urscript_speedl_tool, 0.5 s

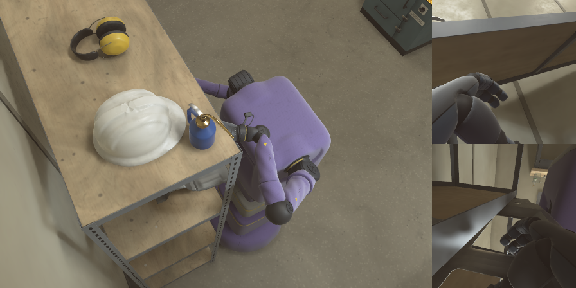R -123 1533 1057, -40 -78 -48, 55 22 -81, 66, tips 17 0 105, 26 81 106, 7 81 106. L 27 1225 703, -83 51 21, 55 80 25, 70, tips 17 3 106, 26 -83 107, 7 -83 107. Camera 2762, 5 89 46, 100 -5 0

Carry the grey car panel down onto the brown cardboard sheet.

speedl(in_tool([-0.001, 0.001, 0.048, 0.00, 0.00, 0.00]), a=5) # right
rq_move(52) # right
set_thumb([0.000, 0.000, 0.000]) # right
set_index([0.000, 0.000, 0.000]) # right
set_middle([0.000, 0.000, 0.000]) # right
speedl(in_tool([0.000, 0.000, 0.000, 0.00, 0.00, 0.00]), a=5) # left
rq_move(38) # left
set_thumb([0.000, 0.000, 0.000]) # left
set_index([0.000, 0.000, 0.000]) # left
set_middle([0.000, 0.000, 0.000]) # left
